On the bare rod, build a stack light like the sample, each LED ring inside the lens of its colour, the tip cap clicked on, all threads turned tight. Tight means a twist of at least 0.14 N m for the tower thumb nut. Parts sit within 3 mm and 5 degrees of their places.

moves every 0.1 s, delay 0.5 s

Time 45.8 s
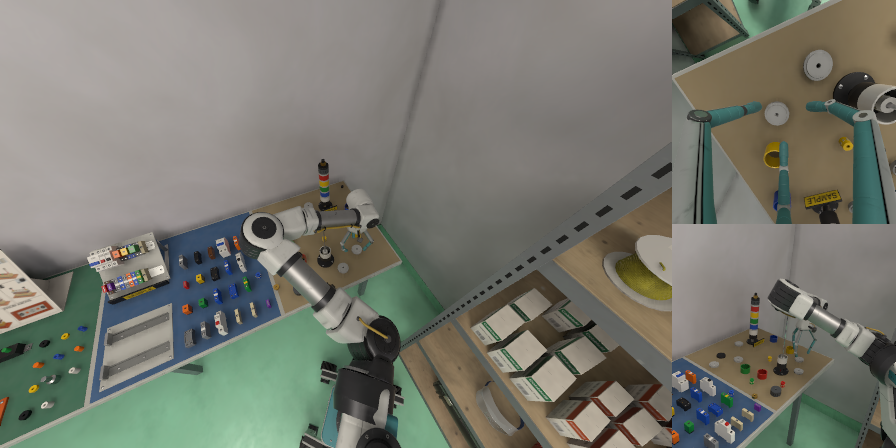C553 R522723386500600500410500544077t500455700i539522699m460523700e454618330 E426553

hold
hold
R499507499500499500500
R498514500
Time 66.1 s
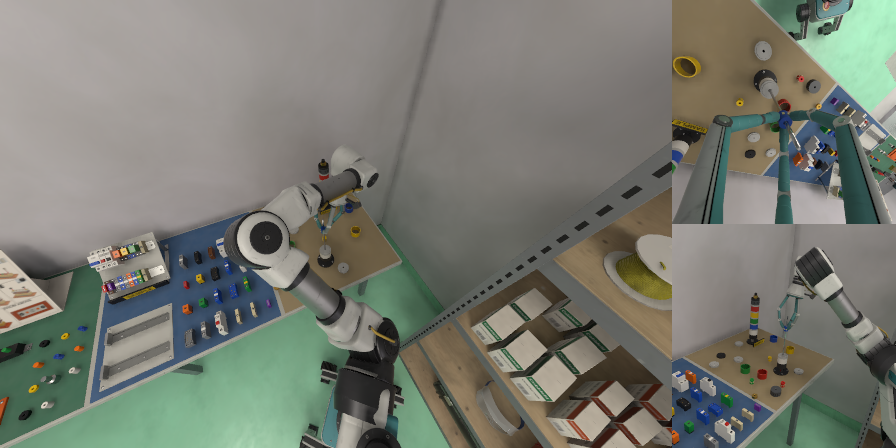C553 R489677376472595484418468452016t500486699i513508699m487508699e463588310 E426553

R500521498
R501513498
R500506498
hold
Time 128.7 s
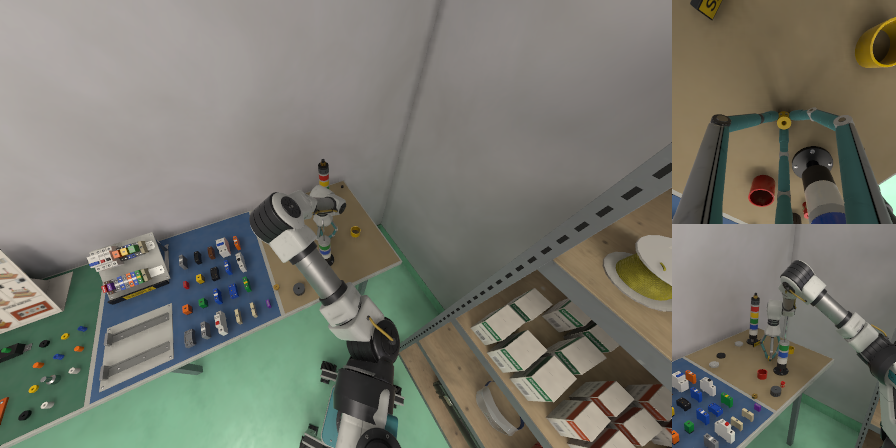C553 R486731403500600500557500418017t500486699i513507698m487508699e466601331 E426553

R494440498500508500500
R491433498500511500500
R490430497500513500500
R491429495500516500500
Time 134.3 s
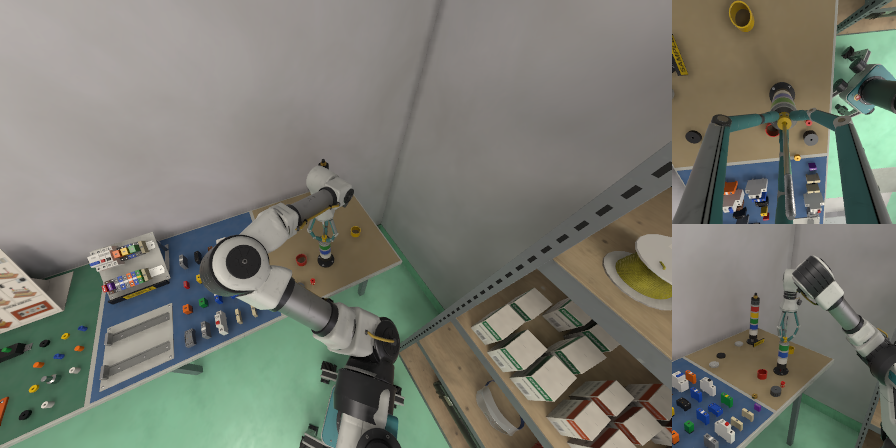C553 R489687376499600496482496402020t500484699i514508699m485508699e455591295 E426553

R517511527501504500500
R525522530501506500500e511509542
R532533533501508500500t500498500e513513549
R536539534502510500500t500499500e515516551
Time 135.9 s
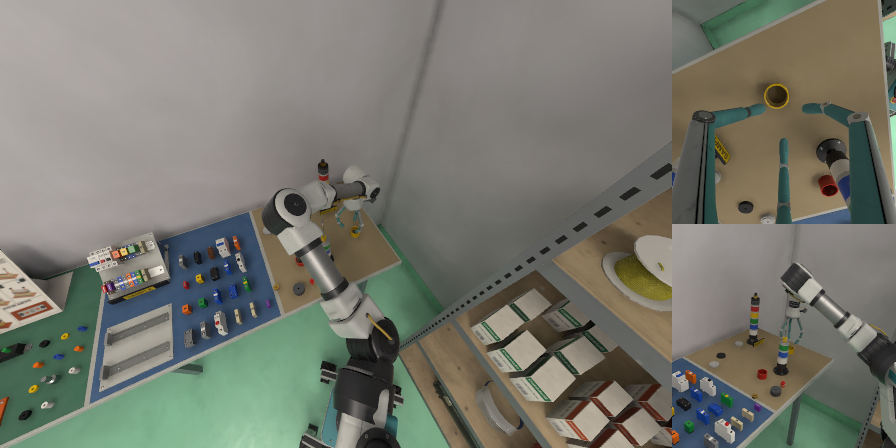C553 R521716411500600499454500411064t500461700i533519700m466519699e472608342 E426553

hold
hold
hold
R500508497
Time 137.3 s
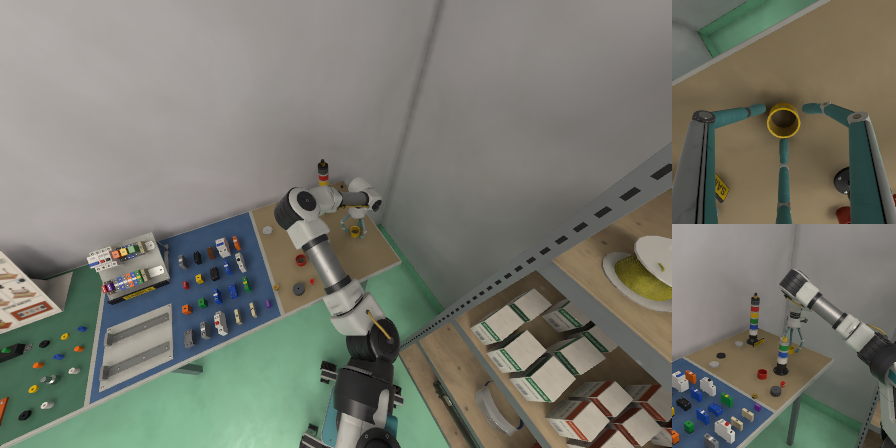C553 R524730413500600500452500412064t500461700i533519700m466519699e474613347 E426553

Rt500512500i490494500m510494500
Rt500503500i495497499m504498500
Rt500507498i490494497m509495498
Rt500511497i485491495m514492496
R501497499m514492496
R501487498
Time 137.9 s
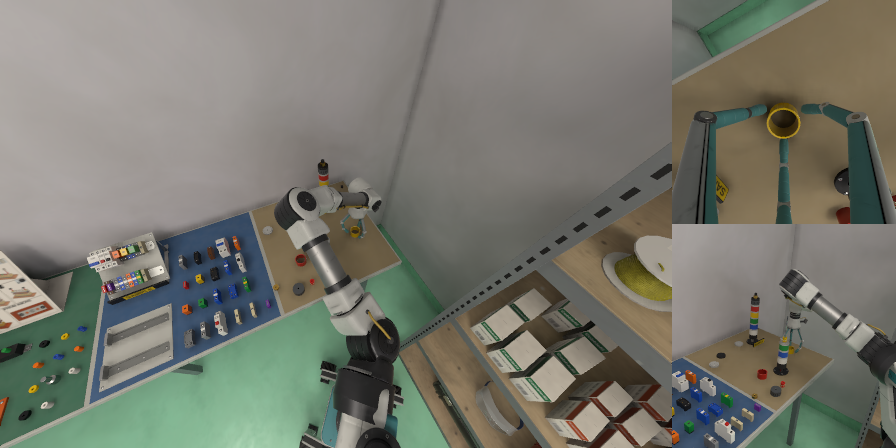C553 R524730413500600500452500412053t500468700i528516700m471517699e474613347 E426553

R500474498
R497457495
R494445493
R490438488
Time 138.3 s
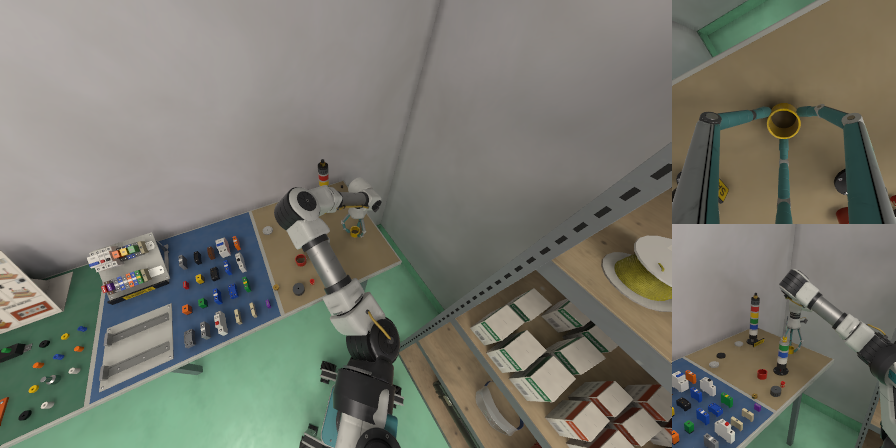C553 R524730413500600500452500412045t500471699i524514699m474515699e474613347 E426553

R487437484
R483438481e489479472
R479440479499500500500e489480470
R476441479
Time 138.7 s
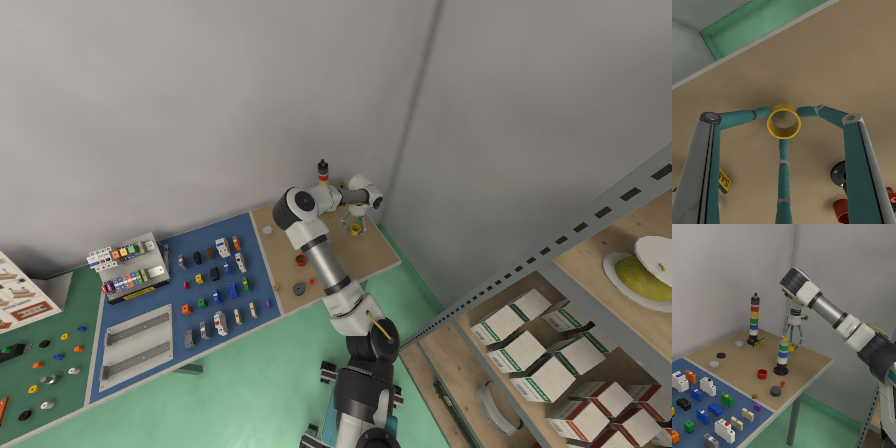C553 R524718412500600501452501412045t500471699i524514699m474515699e472608342 E426553

R474442479
R473442480
R472443479
R471444479
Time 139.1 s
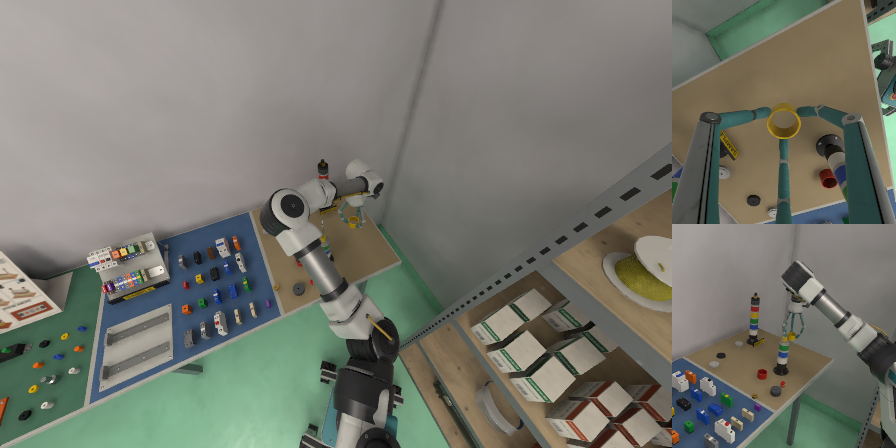C553 R519699407500600501452501412045t500471699i524514699m474514699e468599330 E426553

R470445479
R469445478
R468448476
R466453472e494492472
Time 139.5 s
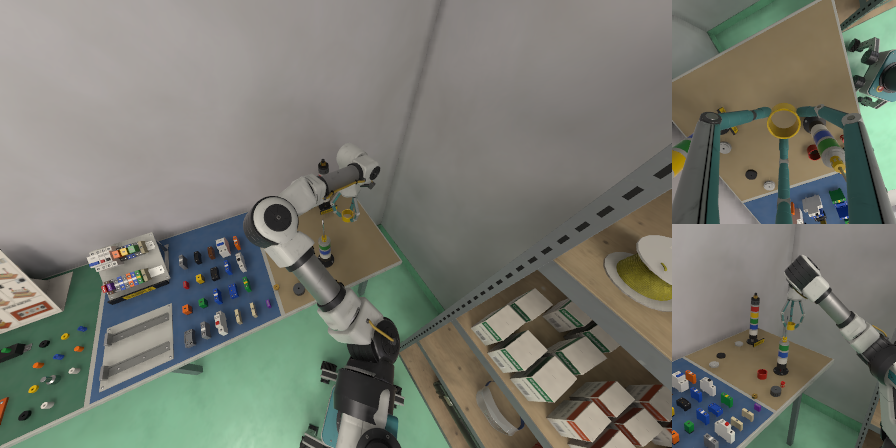C553 R510679400500600500452501412045t500471699i524514699m474514699e463594318 E426553

R464462468
R466477465
R470492465
R476502469m514494497
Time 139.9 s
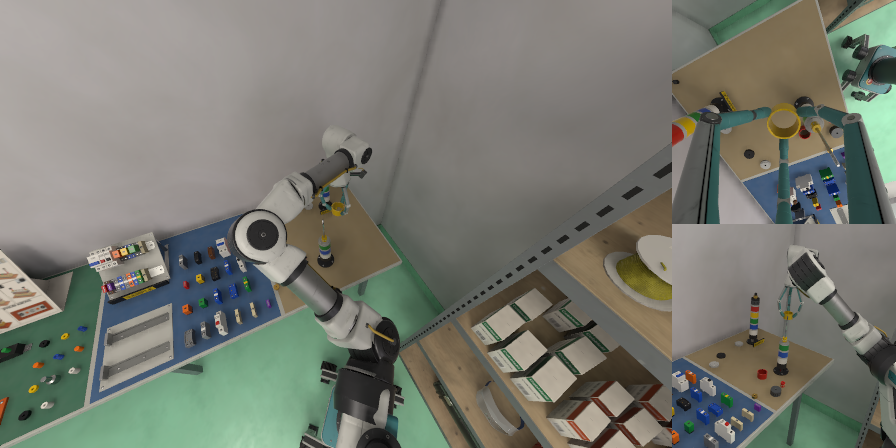C553 R499660393500600500452501412045t500471699i524514699m474514699e460590307 E426553

R483504476
R491502485
R497501493
hold
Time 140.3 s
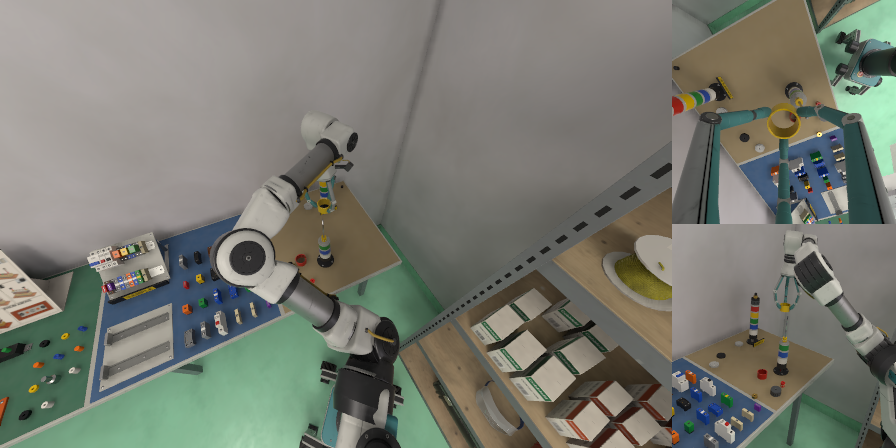C553 R486649382501600500452501412045t500471699i524514699m474514699e455590294 E426553

hold
hold
Rm513492496
hold
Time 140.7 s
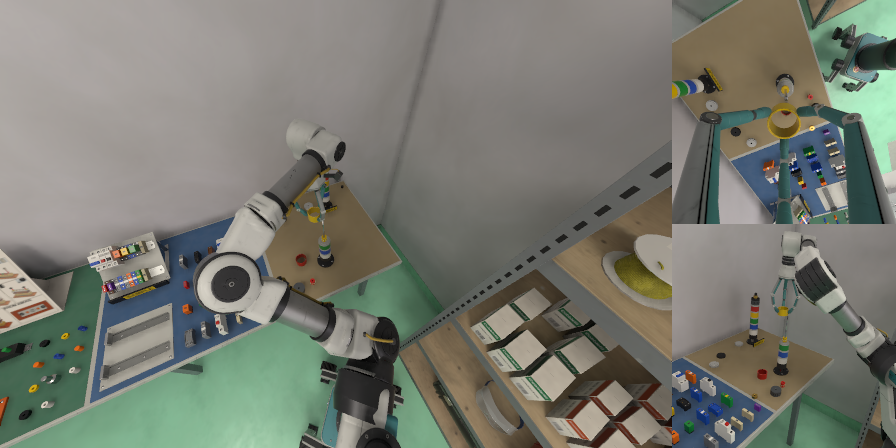C553 R481650376500600500452500412045t500472699i525514699m475515699e452592289 E426553

hold
R512500498500500501500
R521503497501500502500
R524510497e507494506
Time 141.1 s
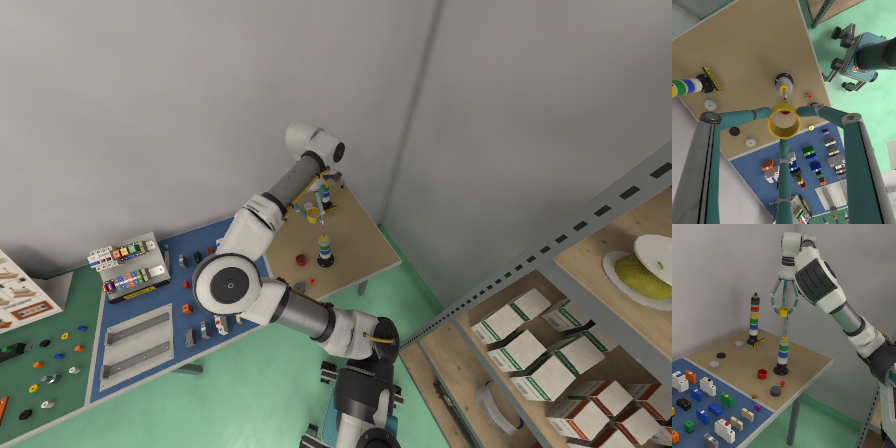C553 R481650376500600500452500412044t500471699i525514699m475515699e452592289 E426553

R518520498
R509537498
R504551499
R502561498
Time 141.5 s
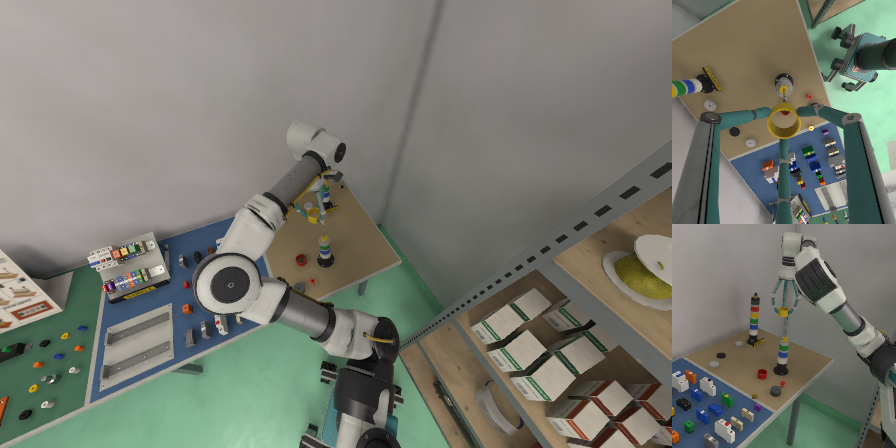C553 R484651376499600500452500412044t500471699i525514699m475515699e454591289 E426553

R502563498e486520511
R501555498
R501544498
R501529498
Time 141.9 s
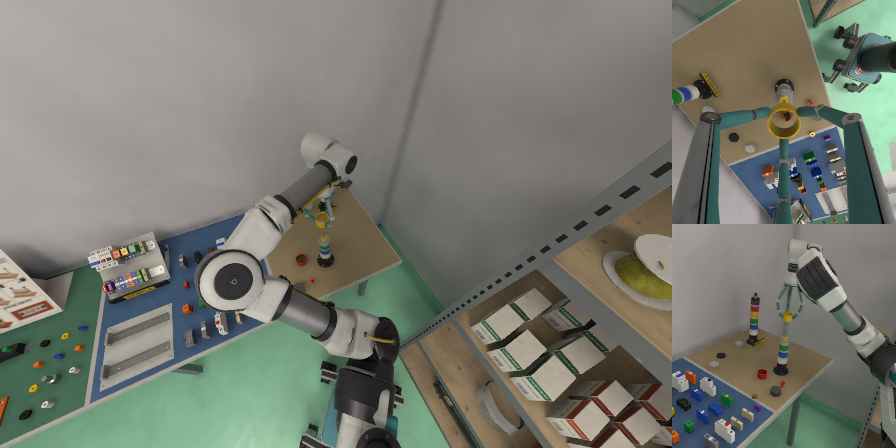C553 R488662376498600500452499412044t500471699i525514699m475515699e452592290 E426553

R501517498
R501507499
hold
hold
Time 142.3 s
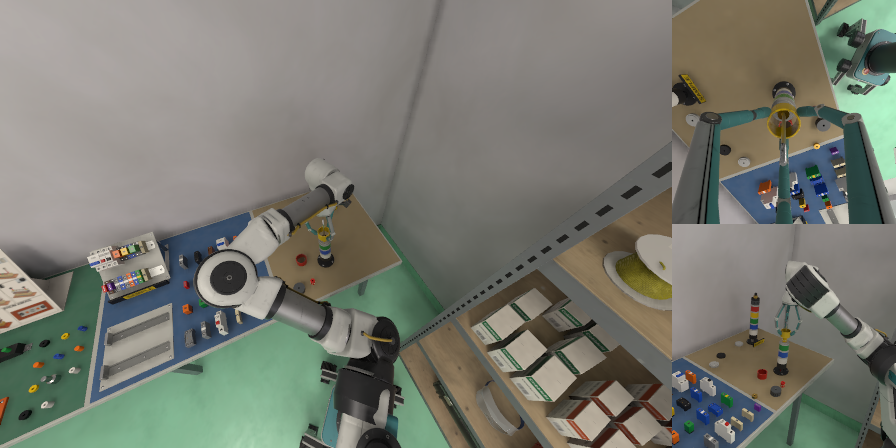C553 R489683375498600500452499412044t500471699i525514699m475515699e448598293 E426553

hold
Rt500505499i493496498m507496498
R500498499t500501500i500500501m500500501
Rt500499500i501500500m499500500
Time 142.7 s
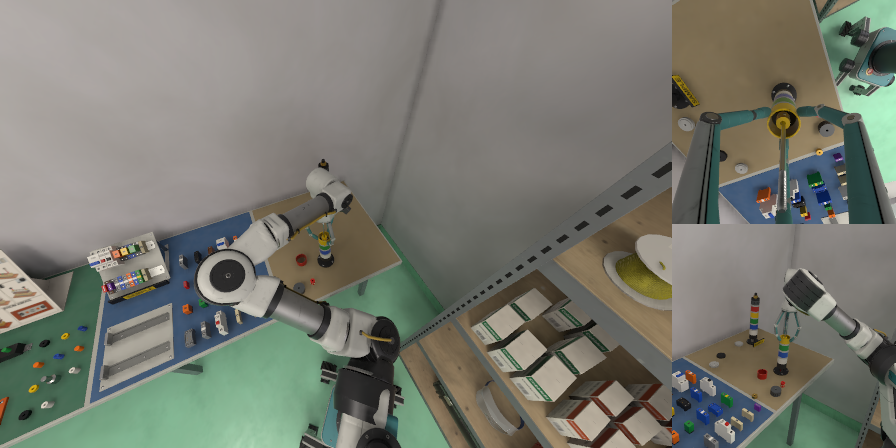C553 R489687375499600501452500412045t500471699i525514699m475515699e447600294 E426553

R500497499t500498500i501501500m499501500
R500488498t500498500i501501500m499501500
R498479498t500497500i502501500m498501500
R487473498t500492500i507504500m493504500
R475476499i507504500m494503500
R462485503500499500500
R454494508500498500500m498501500e492511498
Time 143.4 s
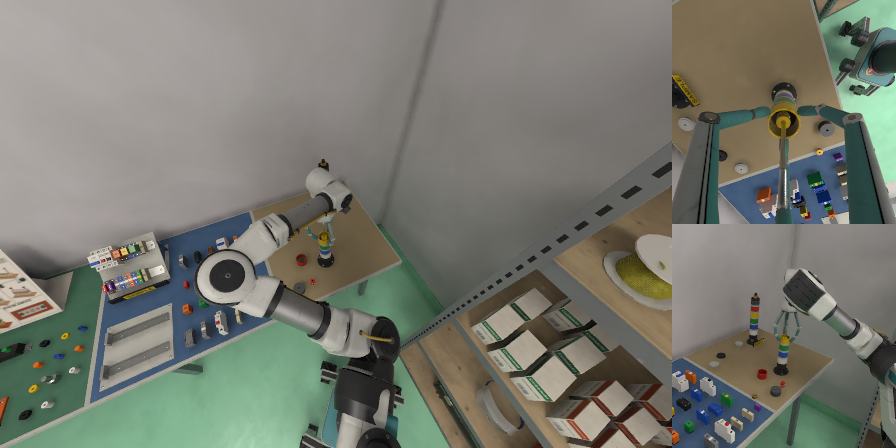C553 R489686375499600500452500412049t500469699i527515699m473516699e447600293 E426553

R451508518500497500500e491516510
R451519526500496501500e491519518
R453529531500495500500e491523527
R454533533500495501500
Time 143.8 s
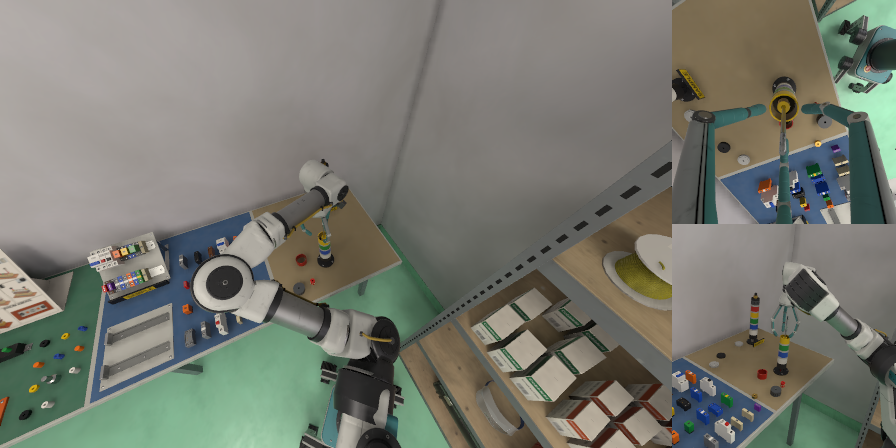C553 R481678376499600501452500412064t500461699i533519699m467519699e446600289 E426553

R455534533500494501500
R455535532501494501500
R454535531501494500500
R452535530501493500500
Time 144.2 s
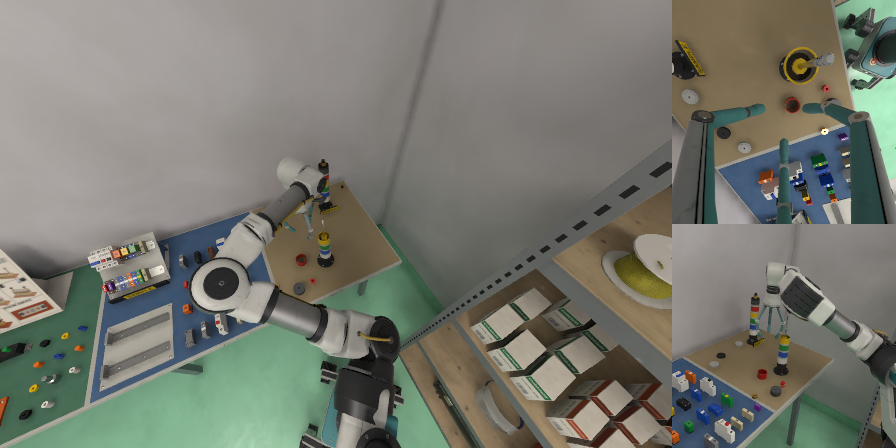C553 R462685385500600500457500410065t500461699i534519699m466520699e443606293 E426553

R452535529501494501500
R453535529501494501500
R453535528500495501500
R453535528500495501500
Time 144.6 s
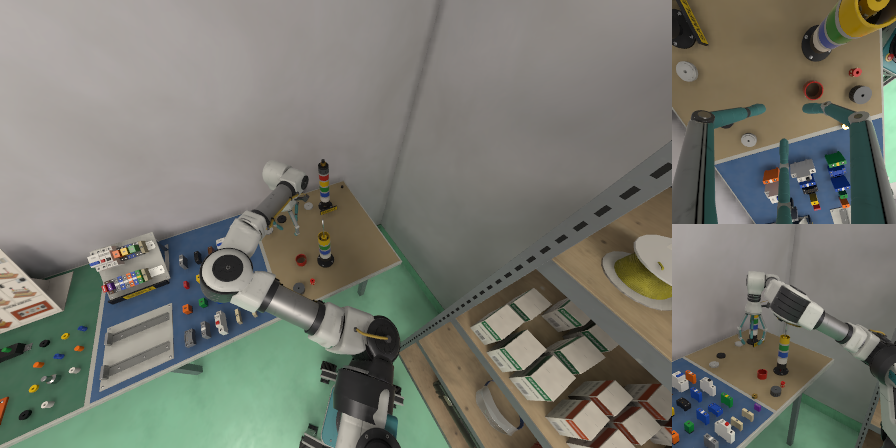C553 R446698397500600500463500407065t500461699i534519699m466520699e440616303 E426553

R455535527501496501500
R459534524501496501500
R468529518
R479522512
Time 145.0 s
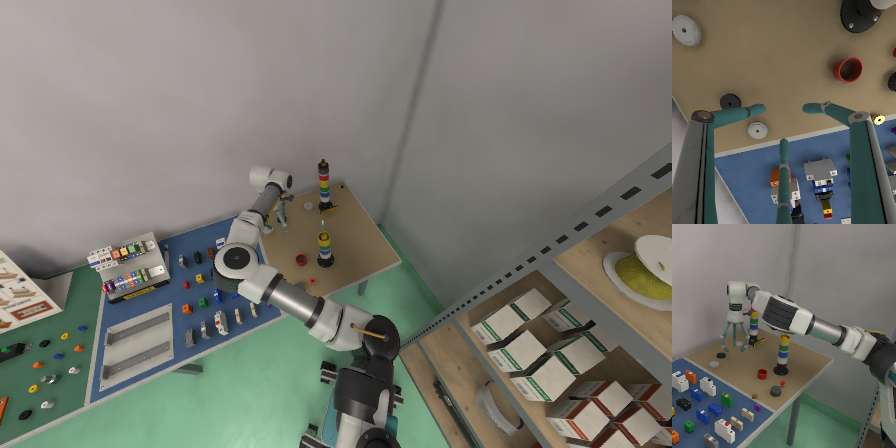C553 R431709406500600499469500405065t500461699i534519699m466520699e440627313 E426553

R490512505
R496504501
hold
hold
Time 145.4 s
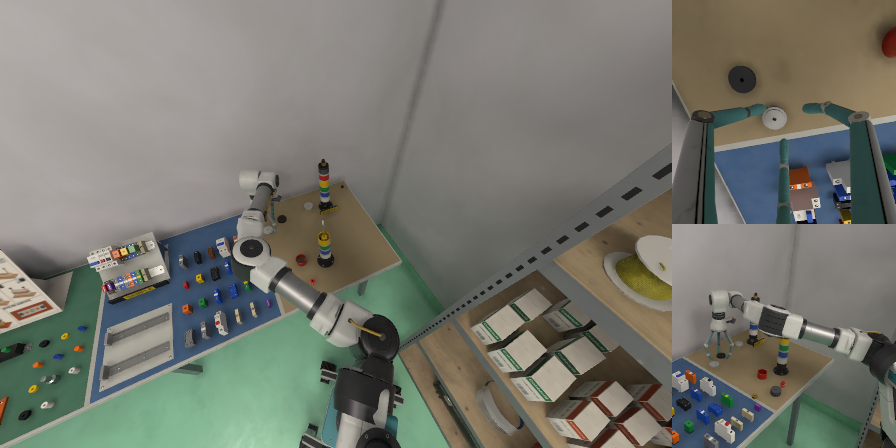C553 R415723415501600499474499403065t500461699i534519699m466520699e444639326 E426553

hold
hold
hold
R502506498500499500500
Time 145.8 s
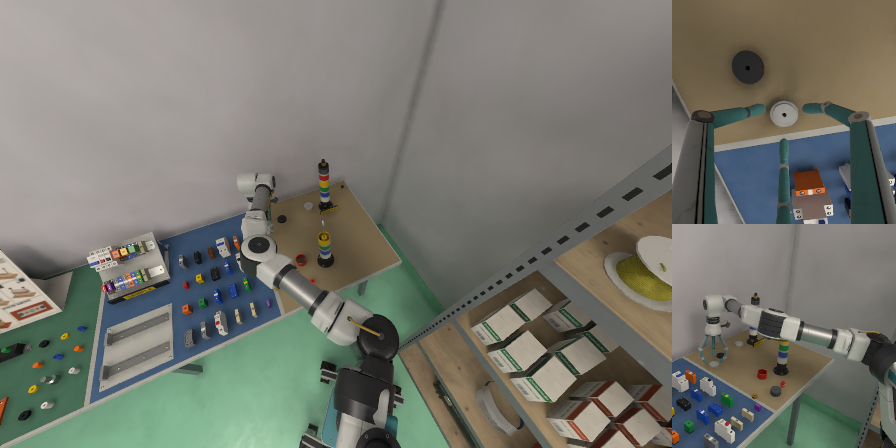C553 R413725416500600500474500403065t500461699i534519699m466520699e445642329 E426553

R503514498
R504520498
R502518498
R502511498501500500500
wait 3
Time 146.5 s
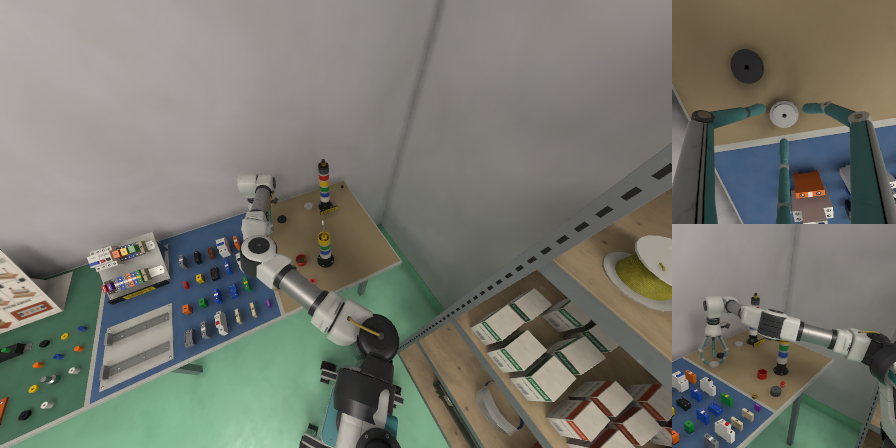C553 R413728416500600499475499403065t500461699i534519699m466520699e444644329 E426553

Rt500502500i498499500m502499500
Rt500508500i493496500m507496500
Rt500511500i490494500m510494500
Rt500502500i496498500m504498500
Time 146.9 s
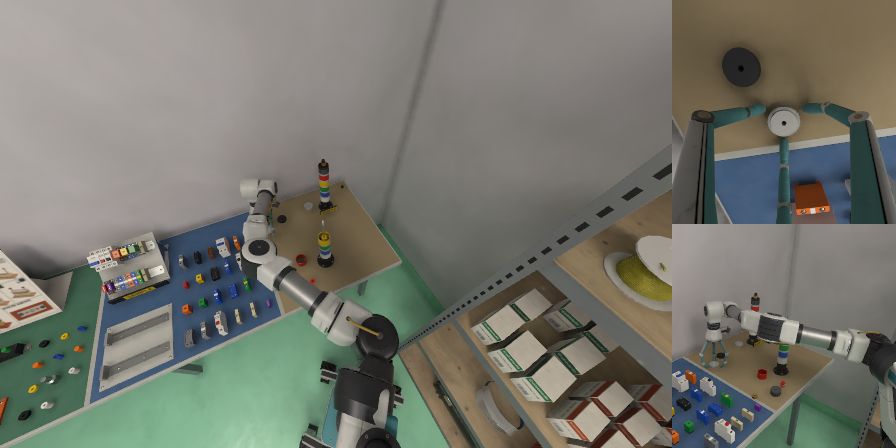C553 R414732416500600500475500403065t500461699i534520699m466520699e444646328 E426553

Rt500507499i491495498m509495498
Rt500511497i486492496m514492496
R501497498
R501490498
R502481497t500509498i487492496
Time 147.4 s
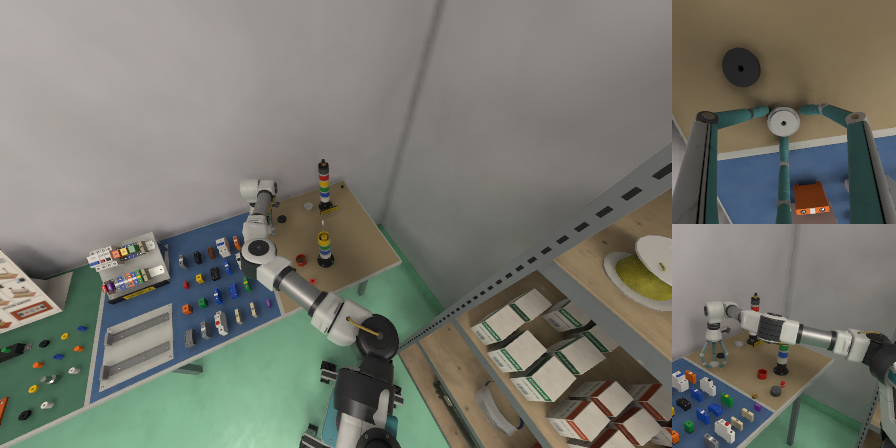C553 R414732416500600500475500403048t500470699i527515699m473516699e444646328 E426553

R507470493m513492496
R513463488
R521455483e496469483
R526450478
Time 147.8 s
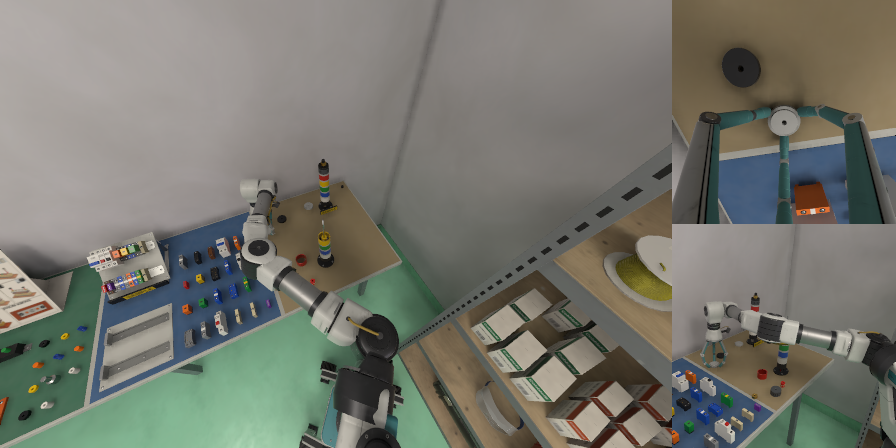C553 R414732416500600500475500403044t500472698i525515699m475515699e444645328 E426553

R529447475
R530446473
R531447472
R532448470
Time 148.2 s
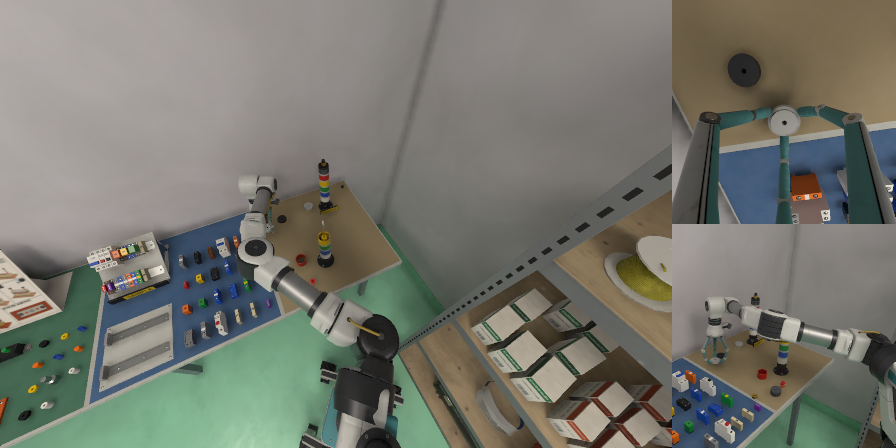C553 R417721413500600500475500403044t500472698i525515699m475515699e442638323 E426553

R532449469
R532450468
R533452468
R534453468
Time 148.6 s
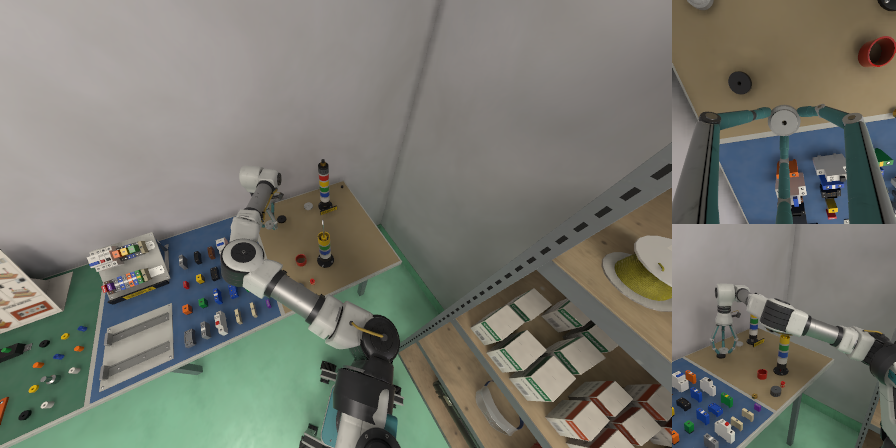C553 R426705406499600501475500403044t500472698i525515699m475515699e440624312 E426553

R537454469e510472479
R540456470e513471481
R544458472i486493497m513492497
R547461474
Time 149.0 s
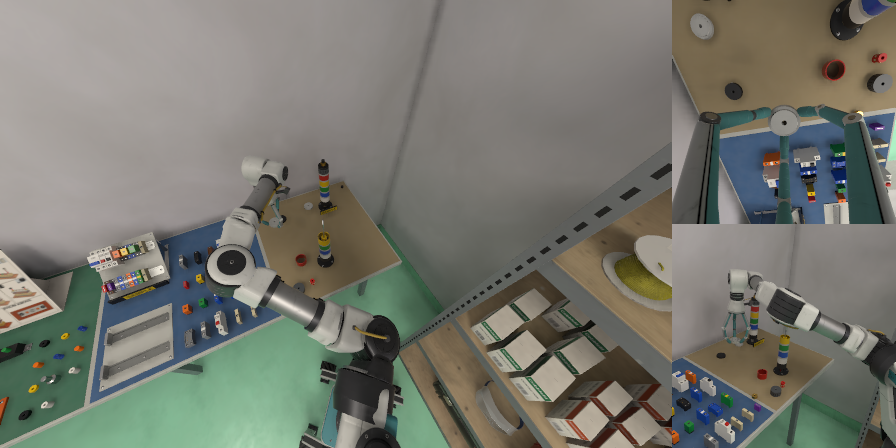C553 R437688396499600501475501403044t500472698i525515699m475515699e441613300 E426553

R550464476
R553467479
R553470481
R550473482e517479497
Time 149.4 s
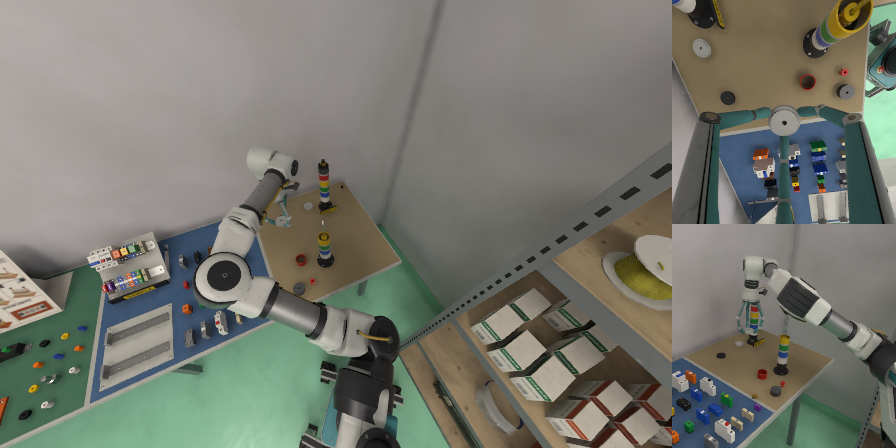C553 R450672386499600501475500403044t500472698i525515699m475515699e445602291 E426553

R541478485e515483498
R530484489e512487500
R517491493
hold
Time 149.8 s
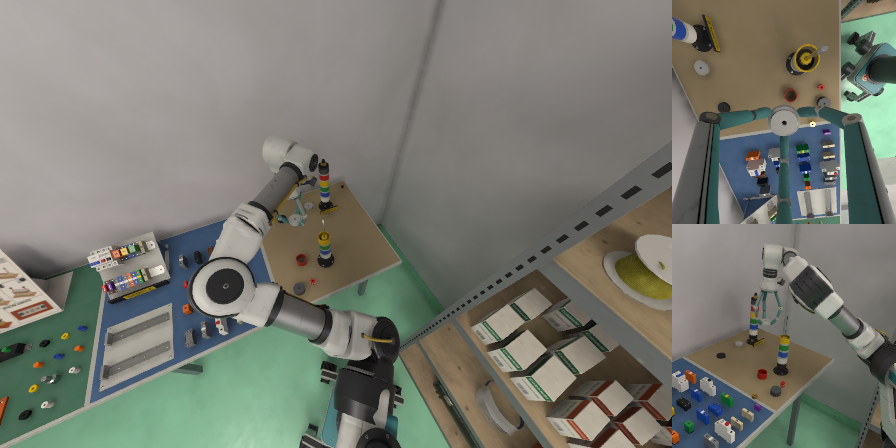C553 R469659378499600501475500403044t500472698i524515699m475515699e451594286 E426553

hold
R501498499500500499500
Ri487492496m514493496
hold
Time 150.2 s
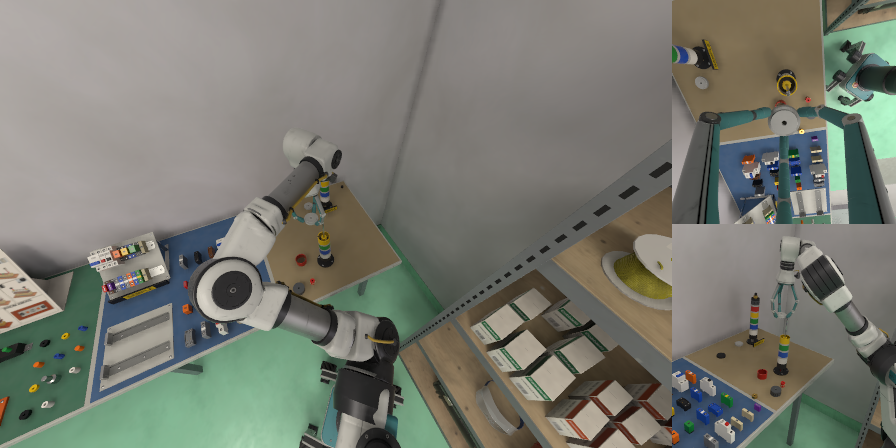C553 R480653374499600500475500403044t500472698i524515699m475515699e455588285 E426553

hold
R507500500
R514501502499500501500
R521502504
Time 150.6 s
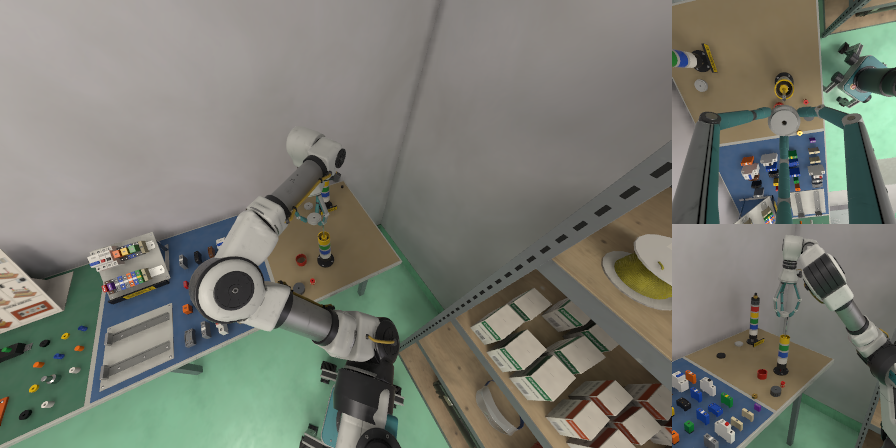C553 R481653374500600500475500403044t500472698i524515699m475515699e455588285 E426553

R522503505499500502500
R516504503499500501500
R508504501
R502505499
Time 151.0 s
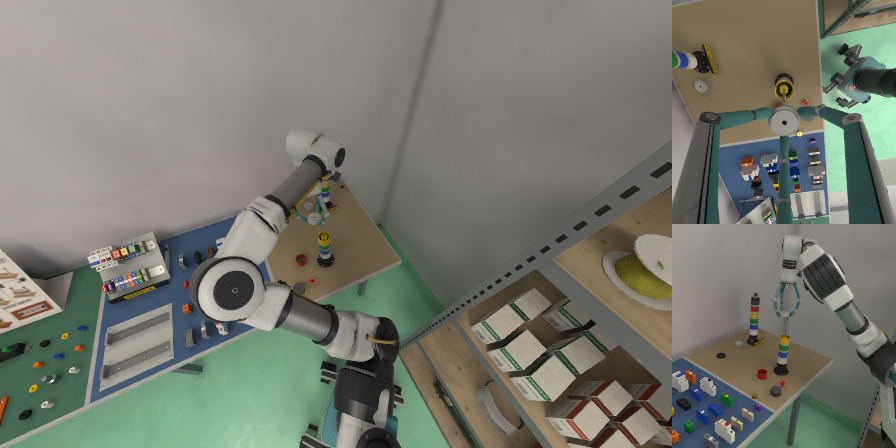C553 R482653374501600500475500403044t500472698i525515699m475515699e456588286 E426553

R500508498
R501519498
R501532498
R501547499
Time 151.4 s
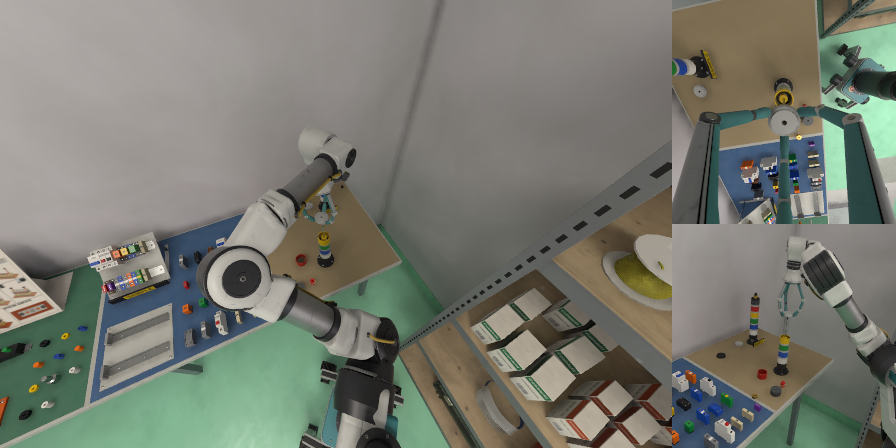C553 R488655376499600498475498403044t500472698i525515699m475515699e458586289 E426553

R501554499e488515510
R501550498e490513510
R501540498
R501526498
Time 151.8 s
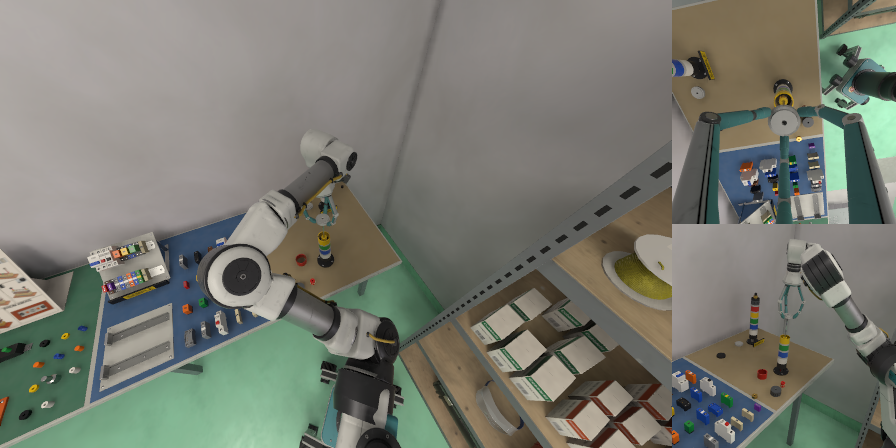C553 R488659376499600498475498403044t500472698i525515699m475515699e456588290 E426553

R501516499
R501507499
hold
hold
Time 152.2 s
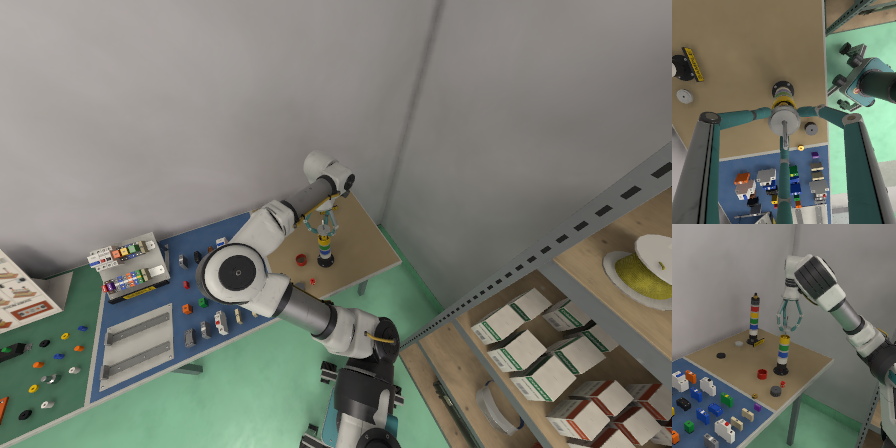C553 R489677376499600498475498403044t500472698i525515699m475515699e453592292 E426553

Rt500506499i489495497m510494497
Rt500502499i496498499m504498499
Rt500499500i501500500m499500500
R500497498t500499500i501500500m499501500
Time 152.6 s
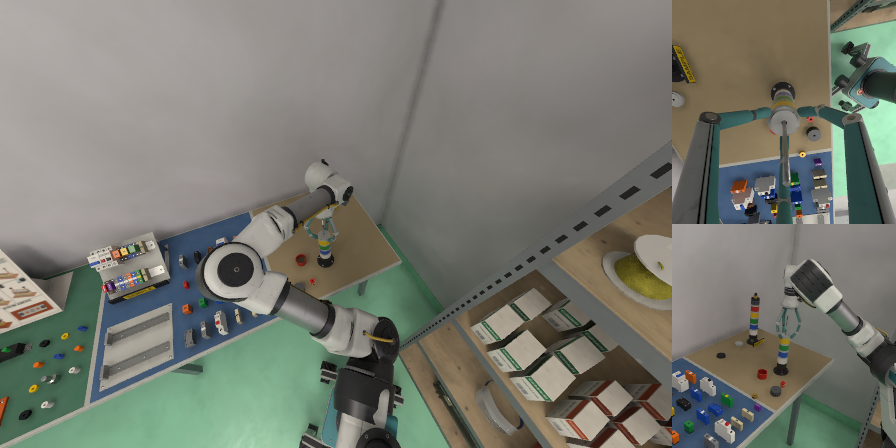C553 R488683376499600498475498403044t500472698i525515699m475515699e452594294 E426553

R499489498t500498500i502501500m499501500
R496480497t500498500i502501500m498501500
R486475495t500496500i503502500m497502500
R473478491i503502500
R460486488500503499500t500497501i503501500m497501500
R453496485499506499500t500498501
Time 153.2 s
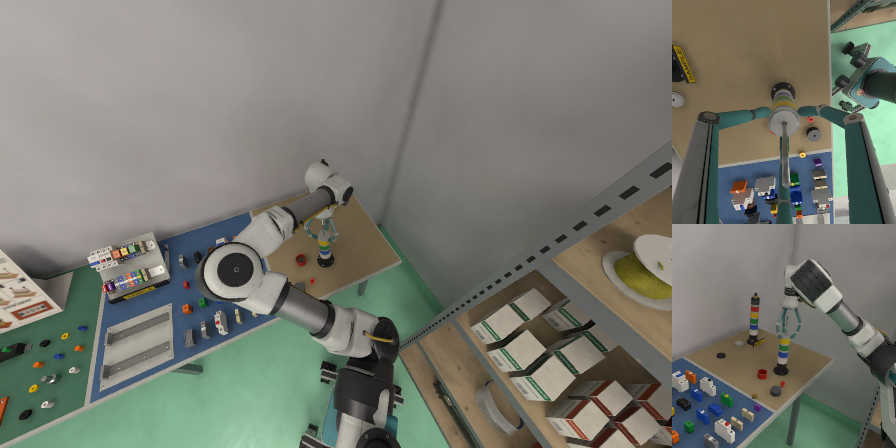C553 R488682376499600498475498403049t500470698i526516699m473516699e452594293 E426553

R454514484498509498500e480524485
R460532484497511498500e479528490
R471547481496513497500e478533494
R482554476496515497500e478535492
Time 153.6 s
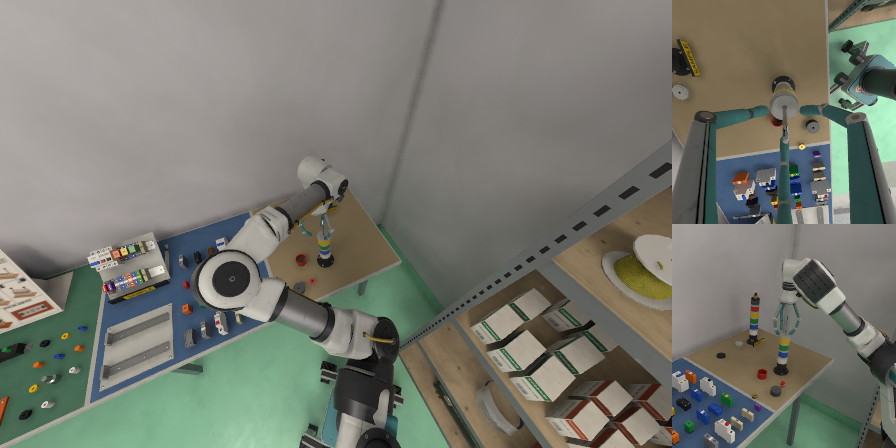C553 R480675374499600498474498403056t500466699i530518699m470518699e450594287 E426553

R494555468496516497500e481532487
R503553461496517497500e484530486
R512551458496515498500
R516549460496513498500
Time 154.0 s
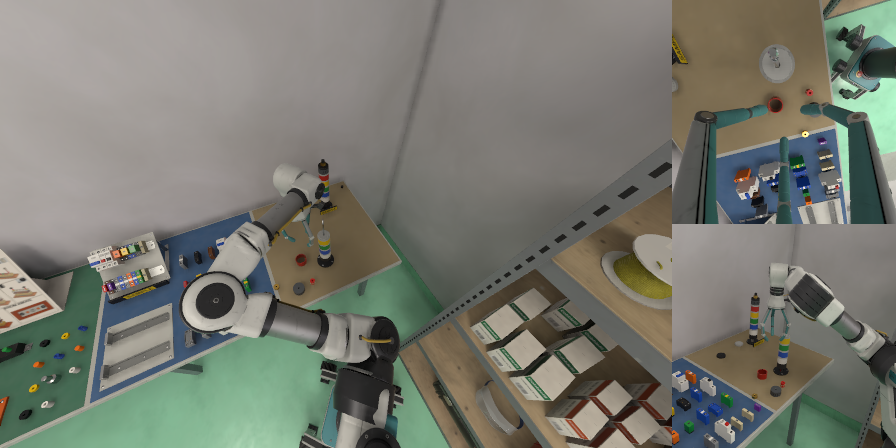C553 R466684368502600495462497407058t500465699i531518699m469518699e443604281 E426553

R521544470497510498500
R524538480498508498500
R522531491498506499500
R517525497499504500500
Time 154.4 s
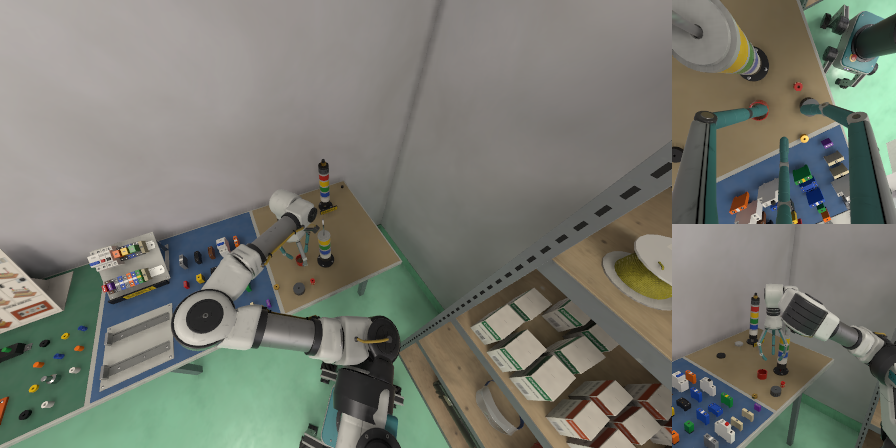C553 R466703356504599490445494417058t500465699i531518699m469518699e437614276 E426553

R510515500
R505506499500501500500
R502500499
hold
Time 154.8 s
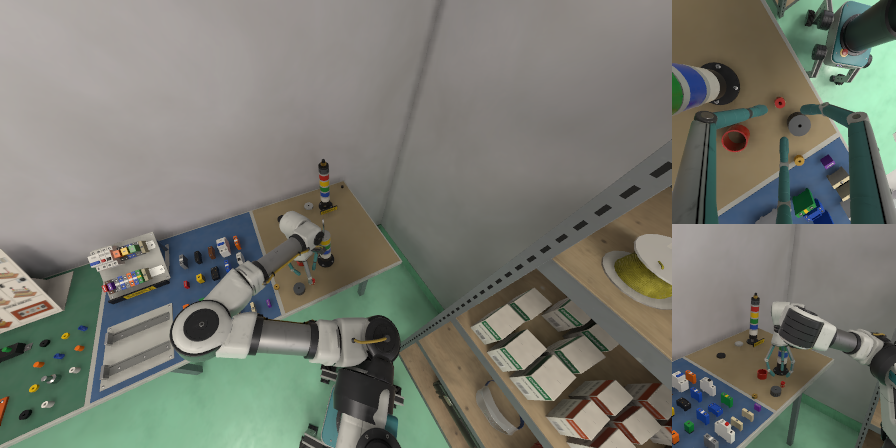C553 R473718348505599486436492423058t500465699i531518699m469518699e434621276 E426553

hold
hold
hold
R500508499t500505500i496498500m503498500
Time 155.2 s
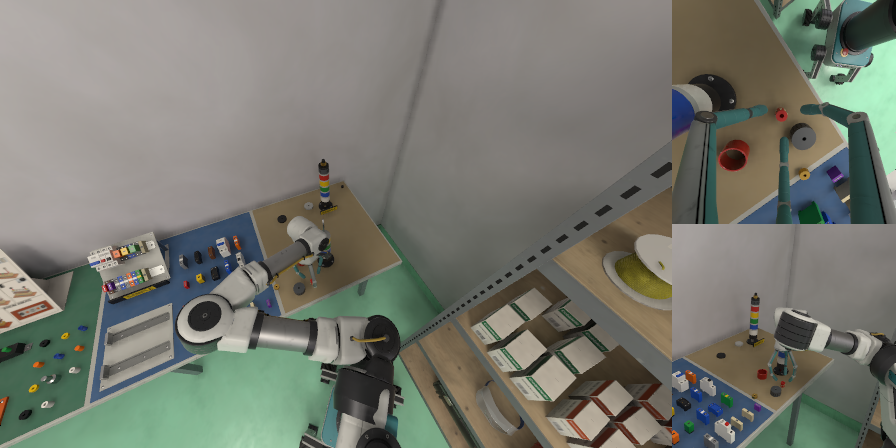C553 R475722348505599485434492425058t500465699i531518699m469518699e433623279 E426553

R500517500
R500523500t500505500m503498500e495515508
R500522499i497498500m503498500e496512507
R500514499501500500500t500503500i496498500m504498500
Rt500507498i491495498m509495498
Rt500501500i500500501m500500501
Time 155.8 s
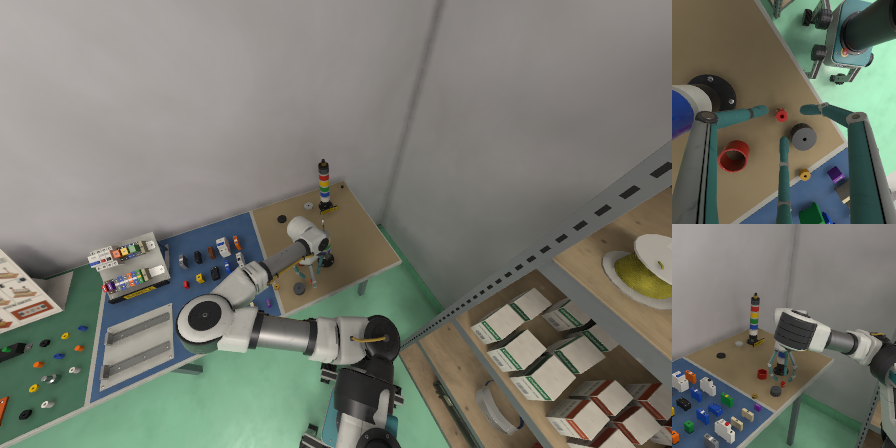C553 R475726348505599485435492425051t500469699i527516699m472517699e433625279 E426553

Rt500498501m498501501
Ri504502501
Rt500502500i497498500m502498500
Rt500508500i492495500m508495500
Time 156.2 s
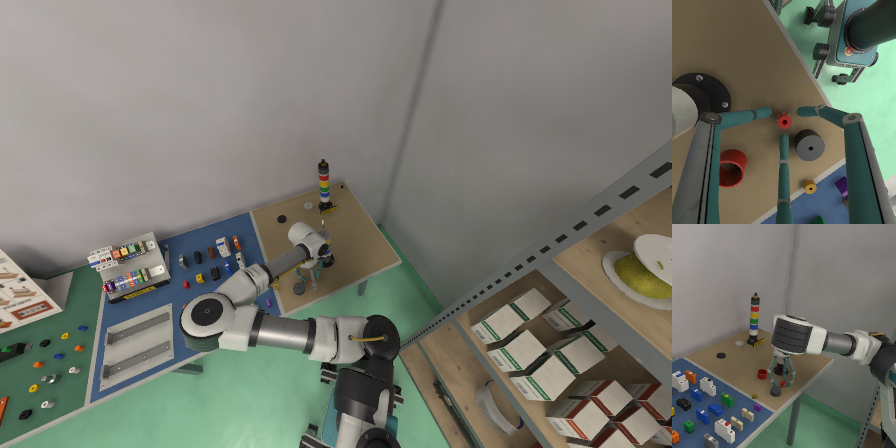C553 R475731348505599485435492425040t500473699i522513699m477514699e432628280 E426553

Rt500512500i490494500m510494500
Rt500512500i490494500m510494500
Rt500503499i495497499m505498499
Rt500507498i490494497m510495497
